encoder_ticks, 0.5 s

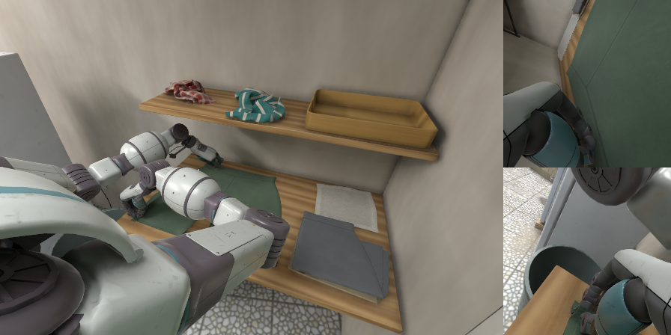R joints 75 5 -88 94 66 -55 -19, 447 330 800, -1 1 -100, -21 98 2, 0, tips 23 54 149, 30 73 153, 6 71 152. L joints 56 29 -21 67 69 -60 -91, 886 302 803, 50 6 -86, -19 98 -4, 0, tips 22 -55 149, 30 -68 153, 6 -67 152. Torso joints 502. Base. Camera 99 -389 1504, 71 42 -57, 52 -85 2
2897,2109,1051,3112,2803,1427,1836,0,23,54,149,30,73,153,6,71,152,2687,2374,1808,2806,2838,1366,1015,0,22,-55,149,30,-68,153,6,-67,152,502,0,0,2048

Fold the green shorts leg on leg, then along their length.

2896,2114,1052,3114,2804,1427,1834,0,24,67,144,30,59,149,6,67,151,2688,2371,1806,2805,2835,1368,1017,0,24,-69,144,29,-56,149,6,-65,151,502,0,0,2048
